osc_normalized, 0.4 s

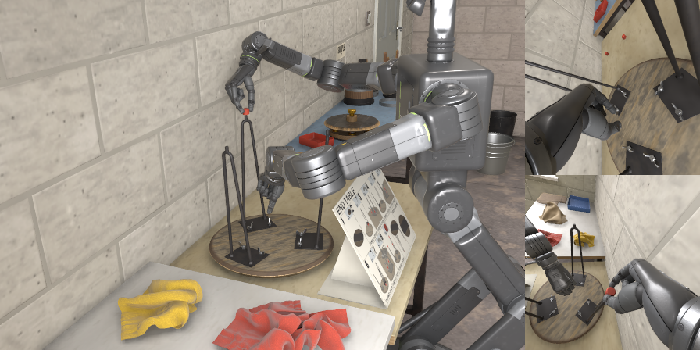R 512 -249 402, -23 30 -93, 79 61 0, 6, tips 16 33 125, 16 63 125, 7 45 63, -10 43 56, -22 42 50. L 441 -80 142, 27 -1 -96, 3 100 -1, 7, tips 15 -31 124, 15 -62 125, 6 -43 75, -10 -40 66, -21 -39 59. Base. Camera 381 1360 818, 5 -93 -37, -100 -4 -4

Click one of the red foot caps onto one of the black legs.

[0.001, -0.003, -0.020, 0.000, 0.000, 0.000, 1.00, 0.000, 0.000, 0.000, 0.000, 0.000, 0.000, 0.000, 0.000, 0.000, 0.000, 0.000, 0.000, 0.000, 0.000, 0.000, 0.000, 0.000, 0.000, 0.000, 0.000, 0.000, 0.84, 0.000, 0.000, 0.000, 0.000, 0.000, 0.000, 0.000, 0.000, 0.000, 0.000, 0.000, 0.000, 0.000, 0.000, 0.000, 0.000, 0.000, 0.000]
